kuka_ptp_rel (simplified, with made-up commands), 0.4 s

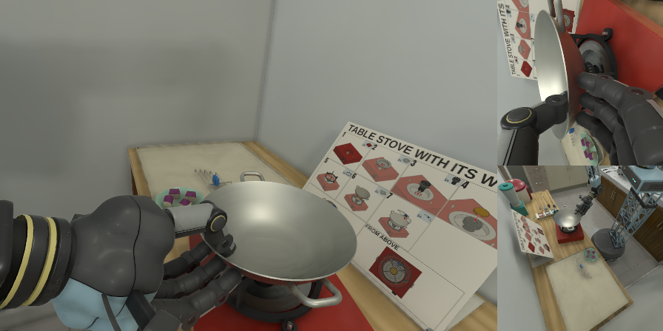R joints 2 68 -1 137 -35 -81 164, 571 121 170, 69 52 -50, -40 -30 -87, 1, tips 0 -16 175, 30 4 176, 0 8 178, -30 5 175. Torso joints 757. Base. Camera 558 -128 415, 15 90 -41, 99 -11 12

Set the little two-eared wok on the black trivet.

PTP_REL {A1 0.37, A2 0.00, A3 0.23, A4 -0.13, A5 -0.15, A6 0.28, A7 -0.18}
GRIP(0.0)
